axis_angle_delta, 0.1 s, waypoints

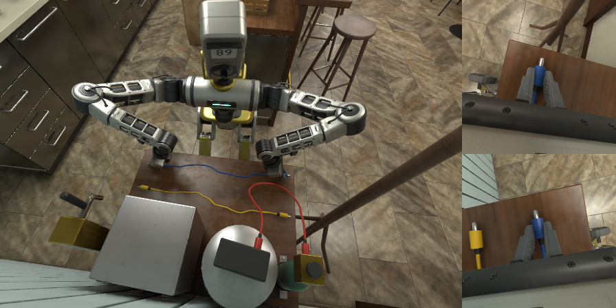R 305 -280 18, 0 -50 -87, -100 0 0, 16. L 303 280 20, 0 50 -86, 100 0 0, 16. Base. Camera 711 83 838, -51 -3 -86, -9 100 1

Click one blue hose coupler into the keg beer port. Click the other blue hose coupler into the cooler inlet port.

right position: 0.6 1.0 6.5; rotation: 0.23 -0.18 0.96 5.4; gripper: 0.0
left position: 0.6 -1.0 7.7; rotation: -0.18 -0.09 -0.98 6.4; gripper: 0.0
base: 0.0 0.0 0.0
